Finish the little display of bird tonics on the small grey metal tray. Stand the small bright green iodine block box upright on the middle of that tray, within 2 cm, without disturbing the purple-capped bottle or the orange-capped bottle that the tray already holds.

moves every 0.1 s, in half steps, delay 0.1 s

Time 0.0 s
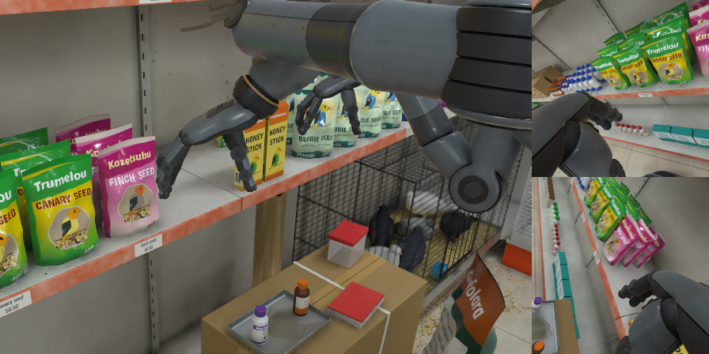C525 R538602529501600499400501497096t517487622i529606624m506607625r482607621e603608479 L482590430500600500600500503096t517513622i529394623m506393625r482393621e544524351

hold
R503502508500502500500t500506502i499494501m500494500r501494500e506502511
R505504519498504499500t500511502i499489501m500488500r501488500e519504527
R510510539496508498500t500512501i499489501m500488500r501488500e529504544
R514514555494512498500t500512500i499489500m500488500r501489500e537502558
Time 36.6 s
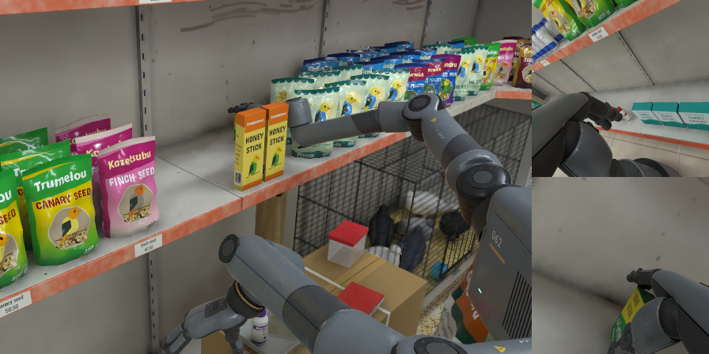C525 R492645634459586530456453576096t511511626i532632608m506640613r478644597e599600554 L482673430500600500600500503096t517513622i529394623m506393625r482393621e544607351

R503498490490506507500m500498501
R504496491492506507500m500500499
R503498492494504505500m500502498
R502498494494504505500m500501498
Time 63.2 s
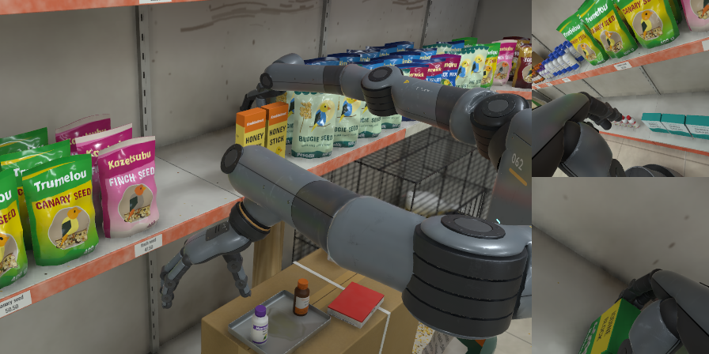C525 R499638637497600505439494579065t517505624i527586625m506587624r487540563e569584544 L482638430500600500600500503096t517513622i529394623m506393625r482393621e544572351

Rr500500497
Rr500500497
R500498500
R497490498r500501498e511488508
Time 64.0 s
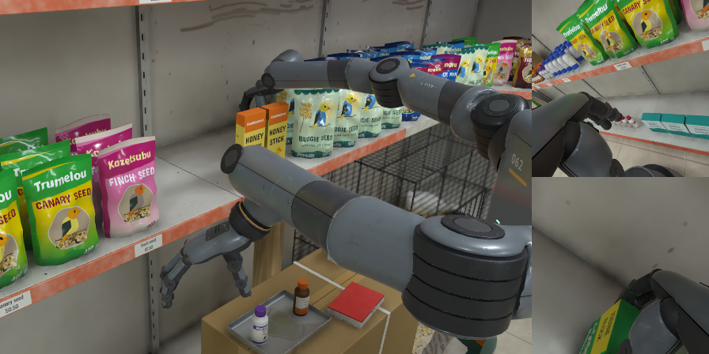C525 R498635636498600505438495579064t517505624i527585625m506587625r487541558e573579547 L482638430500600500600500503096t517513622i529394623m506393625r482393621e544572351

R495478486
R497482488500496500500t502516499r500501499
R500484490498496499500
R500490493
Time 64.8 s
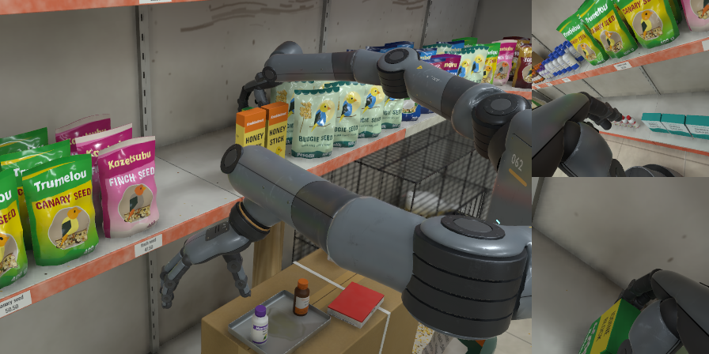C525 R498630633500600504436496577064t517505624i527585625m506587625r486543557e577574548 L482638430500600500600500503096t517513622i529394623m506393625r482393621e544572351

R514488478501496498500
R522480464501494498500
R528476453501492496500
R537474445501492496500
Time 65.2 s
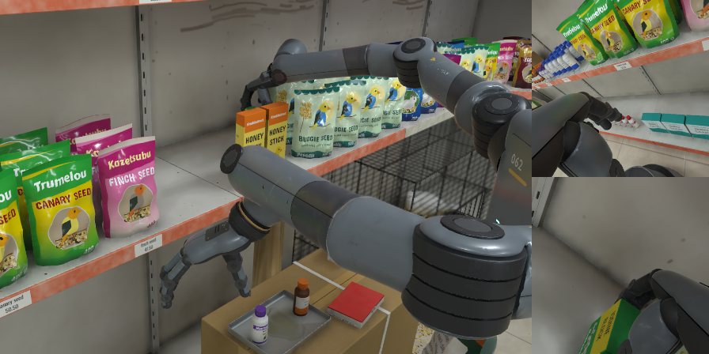C525 R502627626502600506432497574064t517505624i527585625m506587625r486543557e590566552 L482638430500600500600500503096t517513622i529394623m506393625r482393621e544572351

R542474439501492496500
R551474436
R558474434500498497500
R561480436500500497500
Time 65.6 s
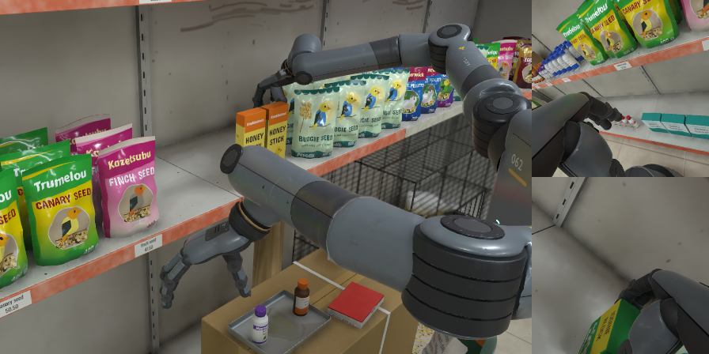C525 R512621612504600507430497571064t517505624i527585625m506587625r486543557e609559553 L482638430501600500600499503096t517513622i529394623m506393625r482393621e544572351

R561492443498504496500
R560502448497510498500
R562510452498516496500
R565518454498520496500
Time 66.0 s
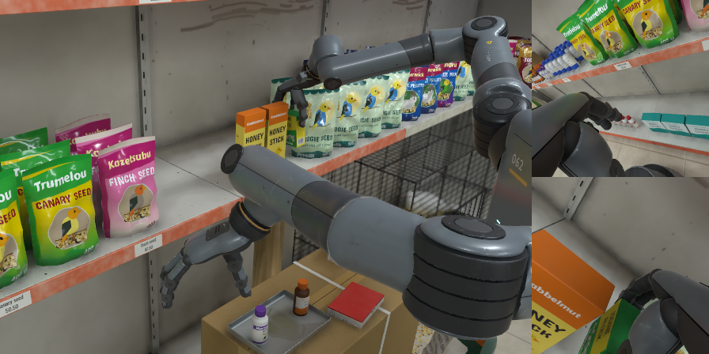C525 R526621600506600507435499576064t517505624i527585625m506587625r486543557e624554550 L482638430501600500600499503096t517513622i529394623m506393625r482393621e544572351

R568526451496522495500
R562536445496522495500
R550542435496522495500
R528544423498518496500
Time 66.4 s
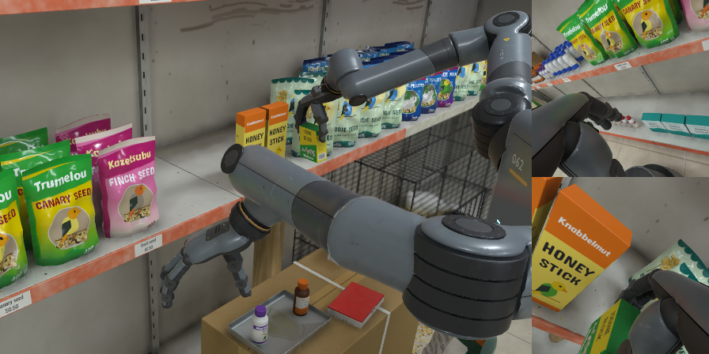C525 R539629588509599504448502586064t517505624i527585625m506587625r486543557e632551546 L482638430500600500600500503096t517513622i529394623m506393625r482393621e544572351

R506544416500512497500
R490544412500508497500e479512514
R478542413
R469540416
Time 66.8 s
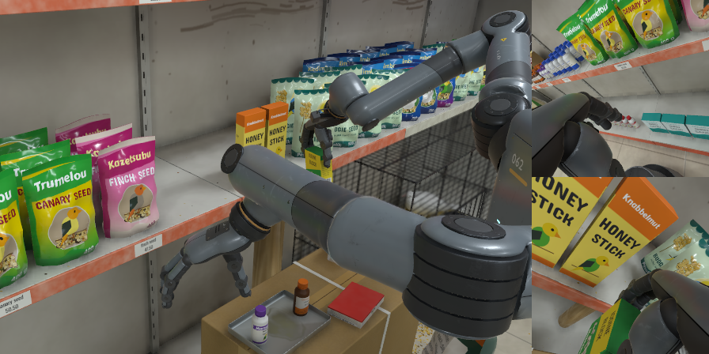C525 R538637571511599503454502589064t517505624i527585625m506587625r486543557e630552547 L482638430500600500600500503096t517513622i529394623m506393625r482393621e544572351

R466540416
R460536417
R459536418499498502500
R460536417499496502500
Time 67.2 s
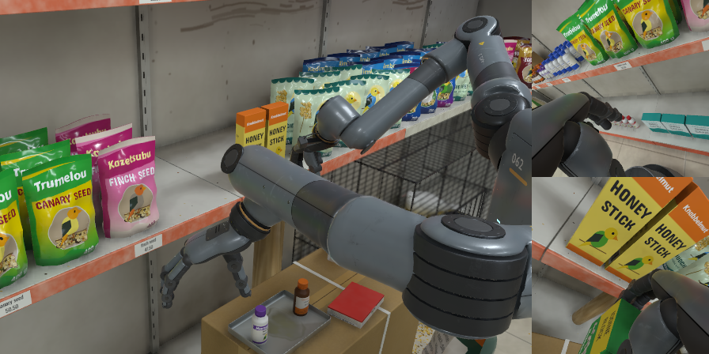C525 R530645553511599503454502589064t517505624i527585625m506587625r486543557e618556551 L482638430500600500600500503096t517513622i529394623m506393625r482393621e544572351

R460534417500496503500
R462532415500494503500
R466532413500492503500
R470530411499492504500
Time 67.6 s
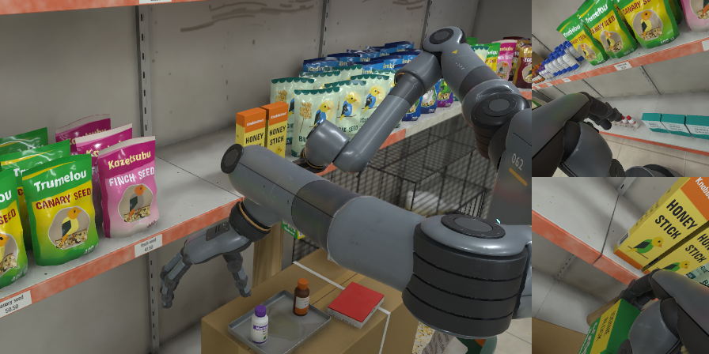C525 R521654532508600504450501586064t517505624i527585625m506587625r486543557e598565554 L482638430500600500600500503096t517513622i529394623m506393625r482393621e544572351

R475528411500490507500
R485524408498484509500e443530489
R496520409498478509500
R506526416497476510500
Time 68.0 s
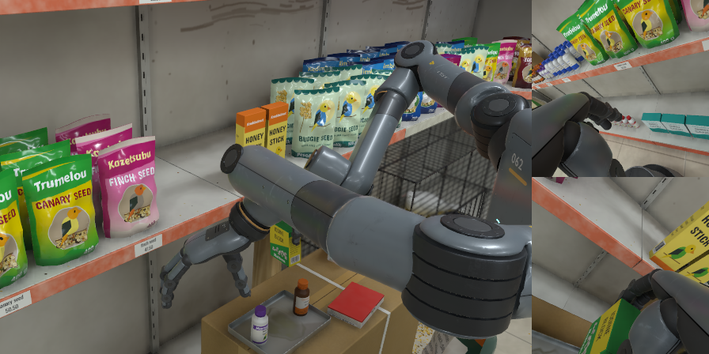C525 R517659515503600504442498581064t517505624i527585625m506587625r486543557e588571552 L482638430500600500600500503096t517513622i529394623m506393625r482393621e544572351

R512538428497478510500t500516500
R511546453497484508500
R507548475498492503500
R503540490499496502500
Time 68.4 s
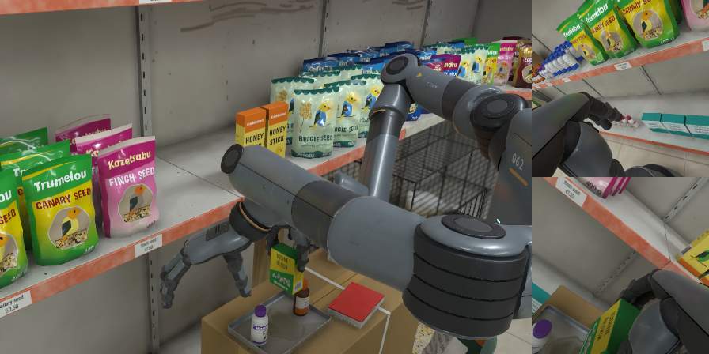C525 R518668502496600503431496572064t517505624i527585625m506586625r486543557e581578551 L482638430500600500600500503096t517513622i529394623m506393625r482393621e544572351

R501528496
R500514500
R500504500
hold
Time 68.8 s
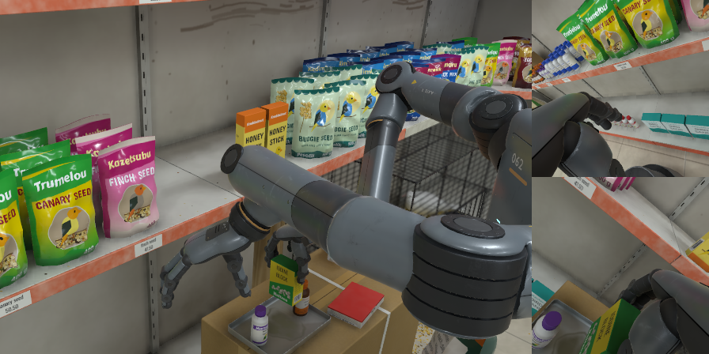C525 R518673501496600502430495572064t517505624i527585625m506587625r486543557e579582550 L482638430500600500600500503096t517513622i529394623m506393625r482393621e544572351

hold
R497512500
R496528499e482510491
R494544498500502500500e477520487
R492554497
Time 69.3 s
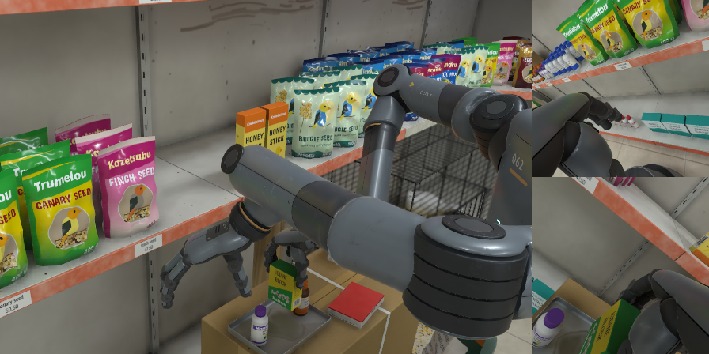C525 R517679501496600503431495572064t517505624i527585625m506587625r486543557e576585548 L482638430500600500600500503096t517513622i529394623m506393625r482393621e544572351

R497558500
R500552500
R500542500
R502532501
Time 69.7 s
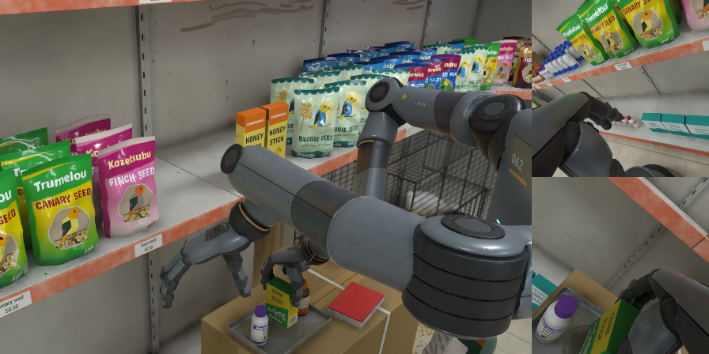C525 R517689500496600503431495572064t517505624i527585625m506587625r486543557e574591546 L482638430500600500600500503096t517513622i529394623m506393625r482393621e544572351

R500522500
R500514500
R501506498t502516499
hold
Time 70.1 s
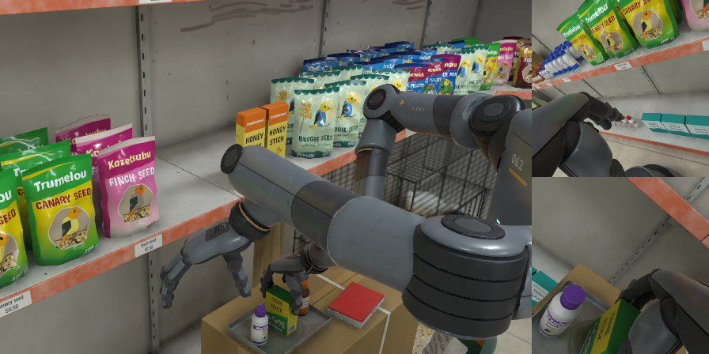C525 R517694500496600503431495572064t517505624i527585625m506587625r486543557e573594545 L482638430500600500600500503096t517513622i529394623m506393625r482393621e544572351

hold
hold
Rt501512500i500494499m500494499
R500500500t500504500i500498500m500498500
Rt500499500i500501500m500501500
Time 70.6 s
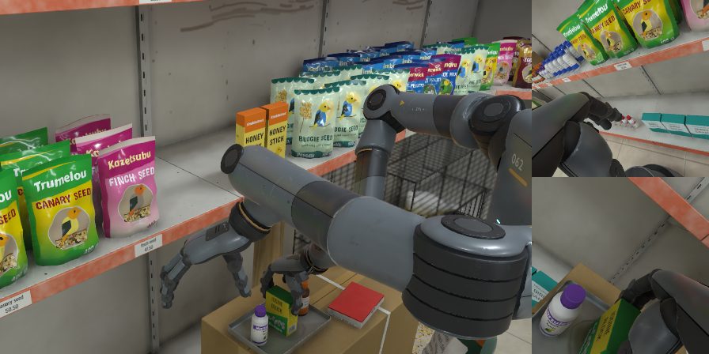C525 R517694500496600503431495572065t517504623i527585625m506587624r486543557e573595545 L482638430500600500600500503096t517513622i529394623m506393625r482393621e544572351

Rt500499500i500501500m500501500
Rt500499500i500502500m500502500
Rt500498500i500502500m500502500
Rt500495500i501506500m500506500r500499502
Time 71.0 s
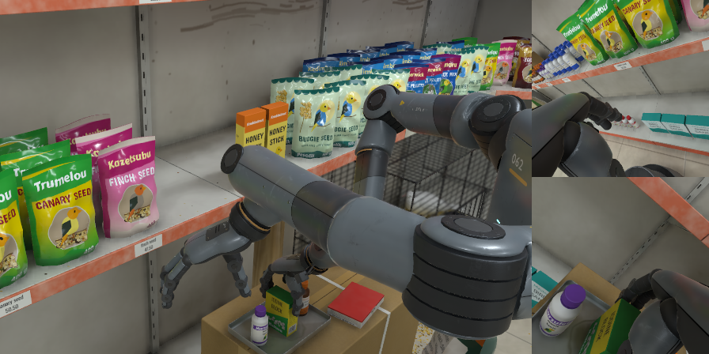C525 R517694500496600503431495572070t517502623i527588625m506589625r486543557e573595545 L482638430500600500600500503096t517513622i529394623m506393625r482393621e544572351

Rt500490500i501511500m500511500r500499505
Rt500490500i501513500m500513500r500499505
Rm500509500r500499506
Rr500499505
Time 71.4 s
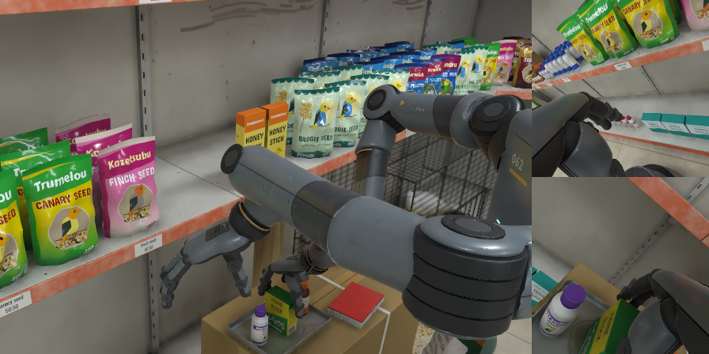C525 R517694500496600502431495572093t517492623i529601625m506601625r487541561e573595545 L482638430500600500600500503096t517513622i529394623m506393625r482393621e544572351

Rr500499504
R500498500
R500486500r500500501
R500472503r500500501
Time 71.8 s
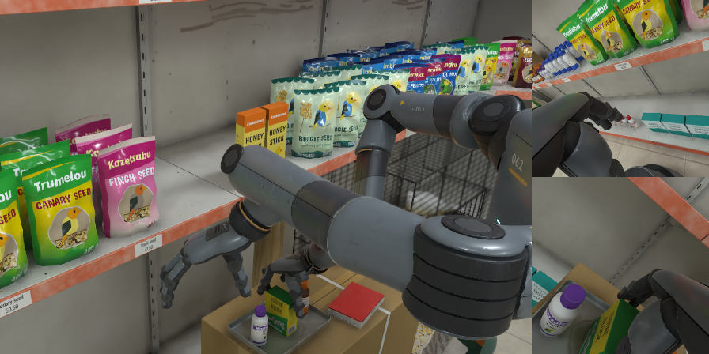C525 R517693500496600502431495572096t517490623i529602625m506603625r487540566e573594545 L482638430500600500600500503096t517513622i529394623m506393625r482393621e544572351

R501456506
R502444511e515456514
R504432521
R505424534
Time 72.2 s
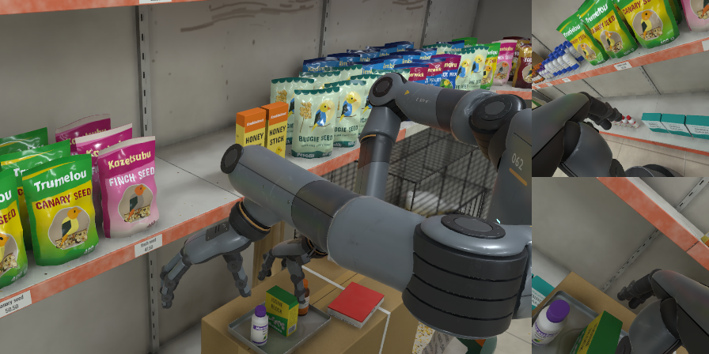C525 R517683502495600502431495572096t517490623i529602625m506603625r487540567e575588548 L482638430500600500600500503096t517513622i529394623m506393625r482393621e544572351

R506432542
R506444545
R506458542
R504470538
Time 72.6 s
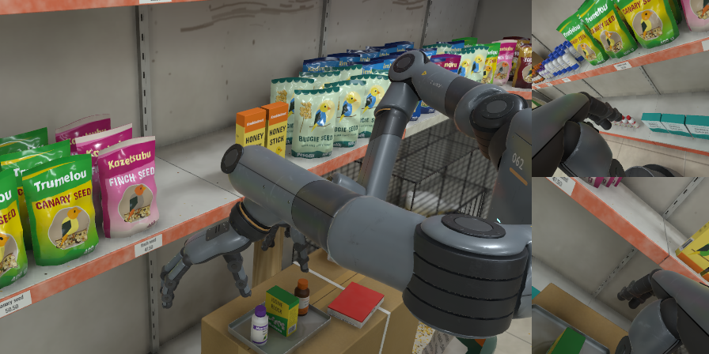C525 R518669512496600502431495572096t517490623i529602625m506603625r487540567e586576552 L482638430500600500600500503096t517513622i529394623m506393625r482393621e544571351

R503480530
R503486520
hold
hold
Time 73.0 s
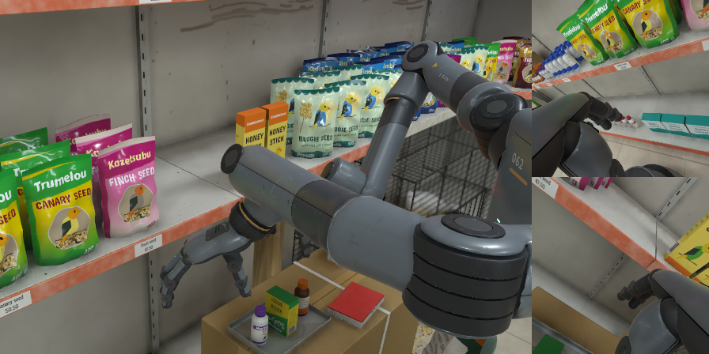C525 R519665517496600502431495572096t517490623i529602625m506603625r487540567e593571554 L482638430500600500600500503096t517513622i529394623m506393625r482393621e544571351

hold
hold
hold
hold
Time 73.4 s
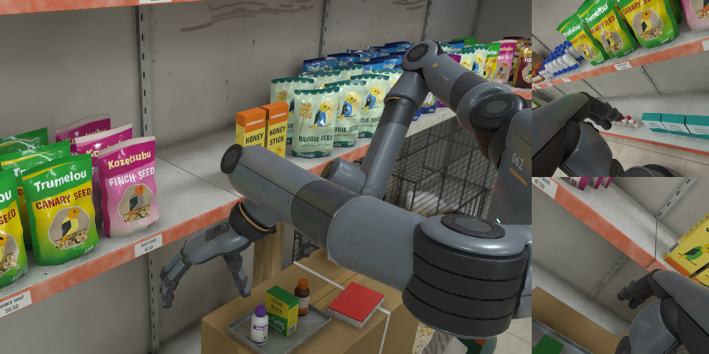C525 R519665517496600502431495572096t517490623i529602625m506603625r487540567e593571554 L482638430500600500600500503096t517513622i529394623m506393625r482393621e544571351

hold
hold
hold
hold
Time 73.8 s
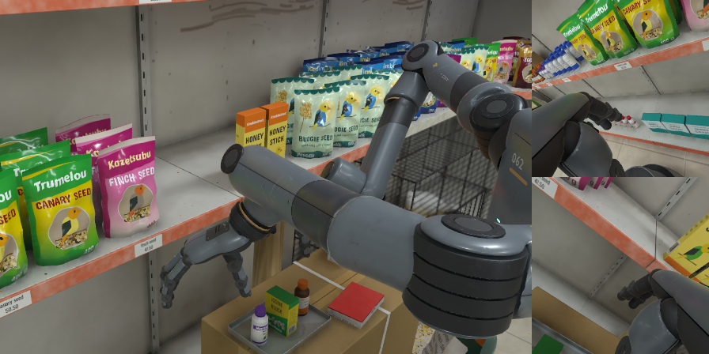C525 R519665517496600502431495572096t517490623i529602625m506603625r487540567e593571554 L482638430500600500600500503096t517513622i529394623m506393625r482393621e544571351

done
